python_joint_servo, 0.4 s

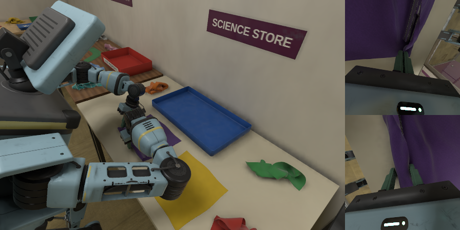R joints 99 30 -83 115 72 -79 -2, 422 -35 18, 2 26 -97, 100 -7 0, 36. L joints 112 24 -95 85 106 -96 -33, 456 113 24, -46 4 -89, -88 8 46, 2. Torso joints 361. Base. Camera 125 -643 714, 53 58 -62, 75 -66 2
right.servo_j([1.728, 0.520, -1.448, 2.015, 1.258, -1.384, -0.034])
right.gripper.move(0.036)
left.servo_j([1.949, 0.416, -1.661, 1.486, 1.849, -1.673, -0.583])
left.gripper.move(0.002)
torso.move(0.361)
base.move(0.000, 0.000, 0.000)

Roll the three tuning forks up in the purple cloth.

right.servo_j([1.729, 0.519, -1.447, 2.007, 1.261, -1.383, -0.041])
right.gripper.move(0.032)
left.gripper.move(0.003)
